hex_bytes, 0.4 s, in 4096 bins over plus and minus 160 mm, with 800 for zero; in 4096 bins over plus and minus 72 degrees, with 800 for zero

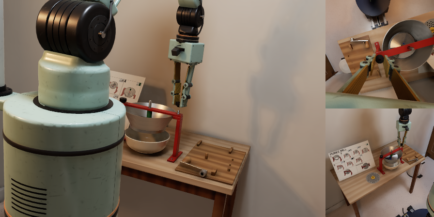R 111 378 1442, 0 100 0, -71 0 71, 28. Camera 623, 3 28 96, 99 -11 0

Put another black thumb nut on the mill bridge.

7FD8028A4800800800FF9
